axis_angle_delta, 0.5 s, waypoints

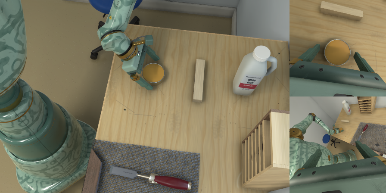R 441 -36 557, -26 72 -64, 91 -4 -42, 110. L 253 455 26, 46 40 -79, 66 -75 0, 110. Camera 684 109 964, -36 26 -90, 60 80 -1

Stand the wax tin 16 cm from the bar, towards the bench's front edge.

right position: 0.0 0.0 0.0
left position: -3.2 -2.7 7.5; rotation: 0.60 -0.31 0.74 0.1
